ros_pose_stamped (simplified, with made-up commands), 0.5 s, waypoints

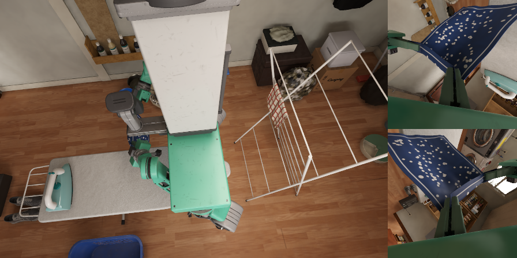R 288 -201 1211, 47 71 -52, -47 71 53, 2. L 289 -50 1210, 47 -71 -52, 47 70 -53, 2. Base. Camera -1 361 2108, 0 -45 -89, -99 10 -4
right_pose: {position: {x: 0.2884, y: -0.2013, z: 1.2110}, orientation: {x: -0.136, y: 0.862, z: 0.359, w: 0.330}}
right_gripper: {position: 0.0017}
left_pose: {position: {x: 0.2892, y: -0.0496, z: 1.2102}, orientation: {x: 0.138, y: 0.862, z: -0.359, w: 0.331}}
left_gripper: {position: 0.0017}
base: {forward: 0.0000, left: 0.0000, turn_left: 0.000}

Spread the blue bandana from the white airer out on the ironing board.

right_pose: {position: {x: 0.3720, y: -0.1545, z: 1.2128}, orientation: {x: -0.138, y: 0.861, z: 0.360, w: 0.331}}
right_gripper: {position: 0.0004}
left_pose: {position: {x: 0.3737, y: -0.0025, z: 1.2124}, orientation: {x: 0.137, y: 0.862, z: -0.358, w: 0.331}}
left_gripper: {position: 0.0003}
base: {forward: 0.0001, left: -0.0001, turn_left: 0.000}
